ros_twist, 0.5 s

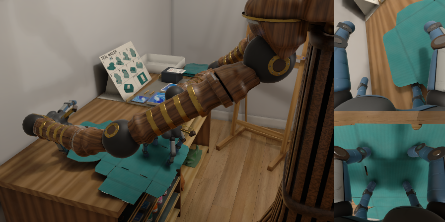R 497 -47 18, 21 0 -98, 69 71 15, 120, tips 0 -70 179, 70 0 179, 0 69 179, -70 0 179. L 883 56 119, 15 -85 -50, -98 -17 0, 195, tips 0 110 179, 110 0 179, 0 -110 179, -110 0 179. Base. Camera 41 1087 803, 32 -84 -43, -94 -35 0

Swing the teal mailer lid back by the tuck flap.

right_twist: {linear: {x: 0.000, y: 0.000, z: 0.000}, angular: {x: 0.00, y: 0.00, z: 0.00}}
right_gripper: {position: 0.120}
right_thumb: {thumb_x: 0.000, thumb_y: 0.000, thumb_z: 0.000}
right_index: {index_x: 0.000, index_y: 0.000, index_z: 0.000}
right_middle: {middle_x: -0.002, middle_y: -0.001, middle_z: -0.001}
right_ring: {ring_x: 0.000, ring_y: 0.000, ring_z: 0.000}
left_twist: {linear: {x: -0.001, y: -0.006, z: 0.000}, angular: {x: 0.00, y: 0.00, z: 0.00}}
left_gripper: {position: 0.195}
left_thumb: {thumb_x: 0.000, thumb_y: 0.000, thumb_z: 0.000}
left_index: {index_x: 0.000, index_y: 0.000, index_z: 0.000}
left_middle: {middle_x: 0.000, middle_y: 0.000, middle_z: 0.000}
left_ring: {ring_x: 0.000, ring_y: 0.000, ring_z: 0.000}
cmd_vel: {linear: {x: 0.000, y: 0.000}, angular: {z: 0.000}}
